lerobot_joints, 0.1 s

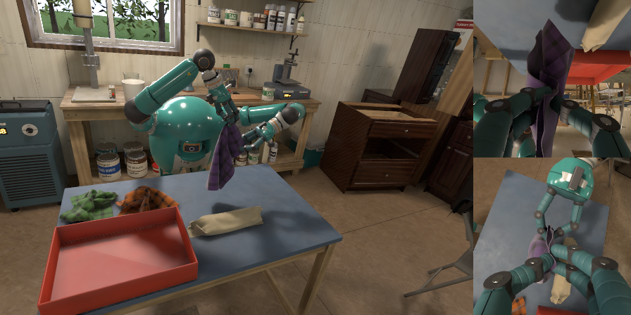R joints 142 44 -49 71 111 -102 52, 503 28 364, 6 46 -88, 93 29 22, 0, tips 0 -6 143, 12 7 144, -12 5 146. L joints 131 83 -79 99 -28 61 36, 510 83 253, -3 -83 -55, 100 -4 0, 0, tips 0 5 142, 12 -8 144, -12 -9 145. Torso joints 322. Base. Camera 1330 -352 689, -79 40 -46, 40 91 11
{"right_j1.pos": 142.0, "right_j2.pos": 44.4, "right_j3.pos": -49.4, "right_j4.pos": 70.9, "right_j5.pos": 111.3, "right_j6.pos": -102.2, "right_j7.pos": 52.4, "right_grip.pos": 0, "right_thumb_x.pos": 0.0, "right_thumb_y.pos": -5.9, "right_thumb_z.pos": 142.6, "right_index_x.pos": 11.5, "right_index_y.pos": 6.5, "right_index_z.pos": 144.4, "right_middle_x.pos": -11.5, "right_middle_y.pos": 5.5, "right_middle_z.pos": 145.7, "left_j1.pos": 131.2, "left_j2.pos": 83.2, "left_j3.pos": -79.1, "left_j4.pos": 99.1, "left_j5.pos": -28.3, "left_j6.pos": 60.7, "left_j7.pos": 36.1, "left_grip.pos": 0, "left_thumb_x.pos": 0.0, "left_thumb_y.pos": 5.1, "left_thumb_z.pos": 142.3, "left_index_x.pos": 11.5, "left_index_y.pos": -8.0, "left_index_z.pos": 144.5, "left_middle_x.pos": -11.5, "left_middle_y.pos": -8.5, "left_middle_z.pos": 144.9, "t1.pos": 321.9, "forward.pos": 0.0, "left.pos": 0.0, "turn_left.pos": 0.0}

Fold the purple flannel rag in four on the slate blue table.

{"right_j1.pos": 142.0, "right_j2.pos": 44.4, "right_j3.pos": -49.4, "right_j4.pos": 70.9, "right_j5.pos": 111.3, "right_j6.pos": -102.2, "right_j7.pos": 52.4, "right_grip.pos": 0, "right_thumb_x.pos": 0.0, "right_thumb_y.pos": 9.5, "right_thumb_z.pos": 134.4, "right_index_x.pos": 11.5, "right_index_y.pos": -5.1, "right_index_z.pos": 139.2, "right_middle_x.pos": -11.5, "right_middle_y.pos": -9.4, "right_middle_z.pos": 138.0, "left_j1.pos": 131.2, "left_j2.pos": 83.2, "left_j3.pos": -79.2, "left_j4.pos": 99.1, "left_j5.pos": -28.3, "left_j6.pos": 60.7, "left_j7.pos": 36.1, "left_grip.pos": 0, "left_thumb_x.pos": 0.0, "left_thumb_y.pos": -9.4, "left_thumb_z.pos": 134.4, "left_index_x.pos": 11.5, "left_index_y.pos": 4.1, "left_index_z.pos": 139.6, "left_middle_x.pos": -11.5, "left_middle_y.pos": 5.5, "left_middle_z.pos": 138.9, "t1.pos": 321.9, "forward.pos": -0.1, "left.pos": 0.0, "turn_left.pos": 0.0}
